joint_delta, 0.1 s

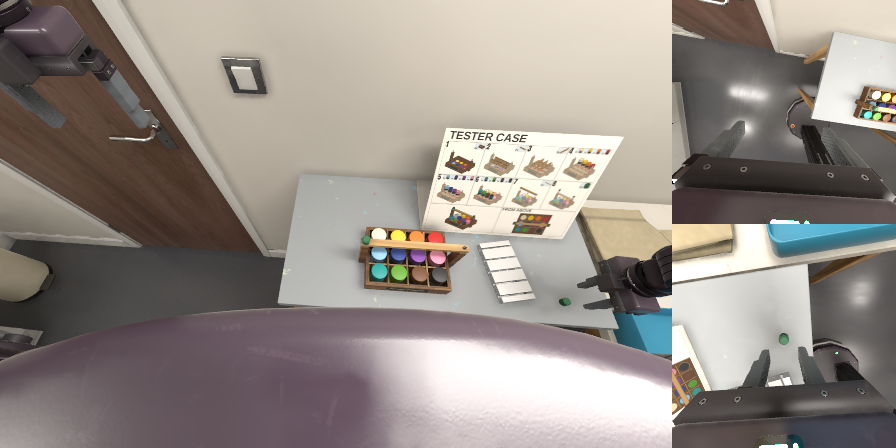R joints 93 100 -126 85 -57 2 -7, 263 -610 82, 0 0 -100, -99 12 0, 40. L joints -10 139 23 108 -77 47 128, 421 331 473, 0 0 -100, 0 -100 0, 110. Torso joints 886. Base. Head 0 62. Camera 118 -2 727, 47 0 -88, 0 -100 0

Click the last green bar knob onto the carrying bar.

R494490488494517506505500 L500500500500500500500500 B500500500 E500500
